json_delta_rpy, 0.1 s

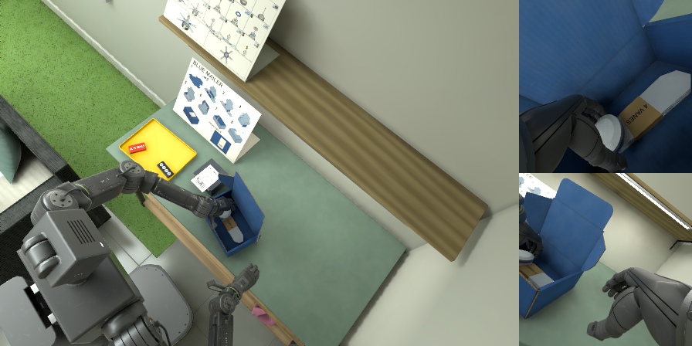R 446 -222 137, 33 19 -93, 94 1 34, 52, tips 12 7 105, 18 71 105, 3 71 105, -10 72 102, -23 74 92. L 555 40 28, 0 1 -100, -99 15 0, 67, tips 13 0 105, 18 -79 105, 3 -79 106, -11 -79 102, -22 -77 91. Base. Camera 213 -323 1505, 36 25 -90, 76 -64 12

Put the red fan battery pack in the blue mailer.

{"left": {"grip": 0.82}}
